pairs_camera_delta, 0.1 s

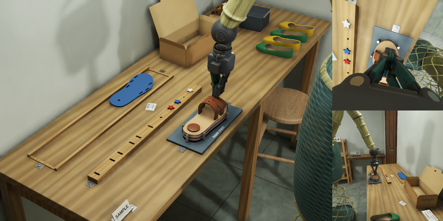R 186 -71 1798, -2 82 57, 83 33 -44, 0. Base. Camera 1080, 0 -82 -58

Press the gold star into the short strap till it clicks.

position x=+0 y=+11 z=+7 rotation rx=+0.6 ry=+0.6 rz=-0.7 grip=+1 | base forward=+0 left=+0 turn_left=+0.0
